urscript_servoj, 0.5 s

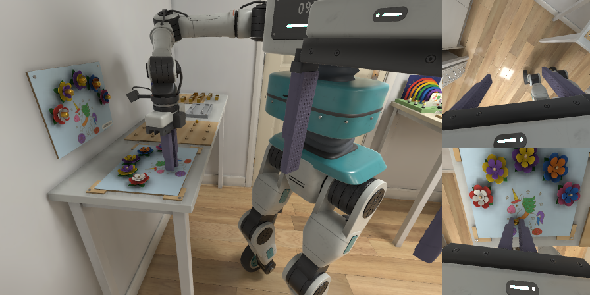R joints 88 41 -109 109 -98 71 -62, 415 -171 26, 0 0 -100, -75 -67 0, 13. L joints -35 128 38 119 116 -73 48, 385 275 217, 0 0 -100, 0 -100 0, 128. Torso joints 375. Base. Camera 586 353 352, -49 -75 -45, -84 54 2
servoj([1.5337, 0.7128, -1.9031, 1.8960, -1.7189, 1.2426, -1.0871]) # right
rq_move(230) # right
servoj([-0.6060, 2.2377, 0.6547, 2.0716, 2.0229, -1.2705, 0.8356]) # left
rq_move(0) # left
set_torso([0.375])
set_base([0.000, 0.000, 0.0000])

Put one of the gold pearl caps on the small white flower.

servoj([1.5773, 0.6937, -1.8609, 1.8479, -1.6474, 1.2943, -1.1354]) # right
rq_move(240) # right
servoj([-0.6078, 2.2382, 0.6546, 2.0693, 2.0231, -1.2701, 0.8339]) # left
